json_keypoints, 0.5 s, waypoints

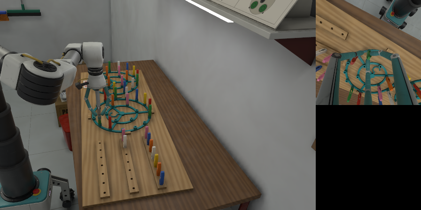R 453 -130 84, 1 -3 -100, 0 100 -3, 22, tips 0 -24 200, 13 5 199, -13 6 199. Base. Camera 436 -1111 769, 24 81 -54, 97 -24 7
{"arm": {"points": [451.8, -126.6, 204.1, 453.5, -151.1, 84.8, 453.5, -109.3, 83.5], "thumb": [0.0, -23.6, 199.9], "index": [13.1, 4.9, 198.7], "middle": [-13.2, 5.5, 198.9]}, "base": [0.0, 0.0, 0.000]}

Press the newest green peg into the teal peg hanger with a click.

{"arm": {"points": [452.5, -124.1, 229.2, 454.2, -151.7, 110.0, 454.3, -103.6, 108.6], "thumb": [0.0, -21.6, 199.8], "index": [18.1, 9.6, 199.0], "middle": [-17.2, 9.5, 199.9]}}
